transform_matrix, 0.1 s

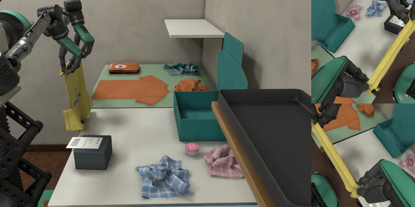R 344 -53 1097, -34 -1 -94, 85 43 -31, 0, tips 14 37 125, 22 52 126, 3 52 126, -12 47 122, -28 49 110. L 345 166 1095, -34 1 -94, -85 42 31, 0, tips 14 -41 125, 22 -52 126, 5 -51 126, -12 -47 122, -28 -49 109. Base. Camera 666 -1144 1418, 2 92 -40, 100 -2 0
right matrix: -0.406 0.847 -0.344 0.344 0.903 0.429 -0.009 -0.053 0.140 -0.314 -0.939 1.097; gripper: 0.000; thumb: 0.014 0.037 0.125; index: 0.022 0.052 0.126; middle: 0.003 0.052 0.126; ring: -0.012 0.047 0.122; little: -0.028 0.049 0.110
left matrix: -0.400 -0.852 -0.336 0.345 -0.906 0.423 0.006 0.166 0.138 0.307 -0.942 1.095; gripper: 0.000; thumb: 0.014 -0.041 0.125; index: 0.022 -0.052 0.126; middle: 0.005 -0.051 0.126; ring: -0.012 -0.047 0.122; little: -0.028 -0.049 0.109
base: 0.000 0.000 0.000

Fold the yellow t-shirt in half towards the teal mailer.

right matrix: -0.406 0.847 -0.343 0.364 0.903 0.429 -0.009 -0.054 0.140 -0.314 -0.939 1.078; thumb: 0.020 0.079 0.102; index: 0.018 0.026 0.113; middle: 0.005 0.038 0.119
left matrix: -0.401 -0.852 -0.336 0.364 -0.906 0.424 0.006 0.166 0.138 0.307 -0.942 1.076; thumb: 0.020 -0.080 0.102; index: 0.019 -0.027 0.114; middle: 0.005 -0.040 0.119
